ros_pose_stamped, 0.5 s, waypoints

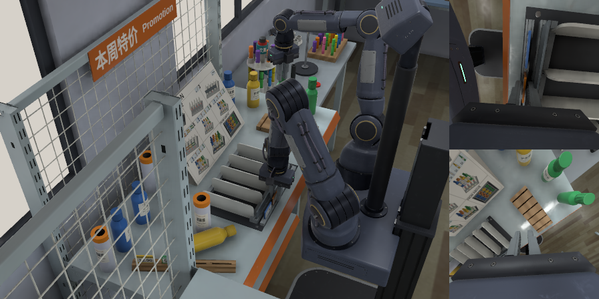R 426 -341 272, 0 1 -100, -57 -82 0, 14. L 294 37 34, 0 0 -100, 100 0 0, 14. Base. Camera -113 1234 1278, 35 -69 -64, -90 -43 -2
right_pose: {position: {x: 0.4255, y: -0.3407, z: 0.2722}, orientation: {x: -0.954, y: 0.299, z: 0.002, w: 0.002}}
right_gripper: {position: 0.0141}
left_pose: {position: {x: 0.2939, y: 0.0373, z: 0.0342}, orientation: {x: 0.707, y: 0.707, z: 0.001, w: 0.000}}
left_gripper: {position: 0.0139}
base: {forward: 0.0000, left: 0.0000, turn_left: 0.000}

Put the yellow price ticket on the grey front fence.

right_pose: {position: {x: 0.4254, y: -0.3406, z: 0.2722}, orientation: {x: -0.954, y: 0.299, z: 0.002, w: 0.002}}
left_pose: {position: {x: 0.3075, y: 0.0595, z: 0.1460}, orientation: {x: 0.744, y: 0.668, z: 0.001, w: 0.001}}
left_gripper: {position: 0.0259}
base: {forward: 0.0000, left: 0.0001, turn_left: 0.000}
